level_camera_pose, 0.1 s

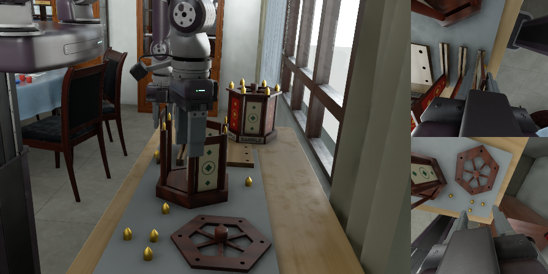R -19 236 648, 1 100 0, 37 0 -93, 58. L -113 344 1103, -1 100 0, -100 -1 6, 30. Base. Camera 471, 1 32 95, 100 -4 0
R495559412501600500537500407058 L472586526499600500400499506030 B500500500

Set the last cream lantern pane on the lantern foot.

L472586526500600500400500506030
